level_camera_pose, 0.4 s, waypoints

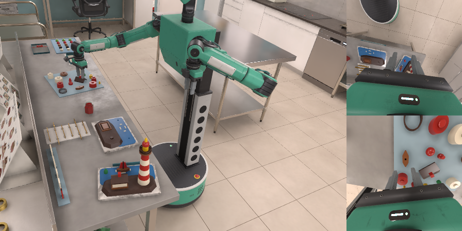R -562 972 1828, 0 100 -1, -78 1 62, 38. L 145 675 1224, 0 100 2, 50 2 -86, 40. Base. Camera 1085, 6 56 82, 100 -10 0
R360743707500600499422501562038 L536669556500600502550502414040 B500500500

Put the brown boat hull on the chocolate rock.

R357751705500600499432501574038
